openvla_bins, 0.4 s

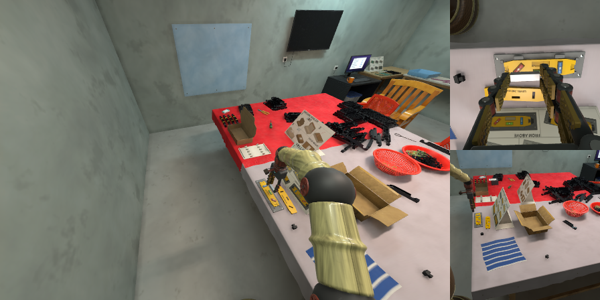R 305 230 955, 0 76 65, -31 -62 72, 51. Base. Camera 974, 0 -75 -66

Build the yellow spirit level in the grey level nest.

128 136 149 128 128 128 80 128 128 128
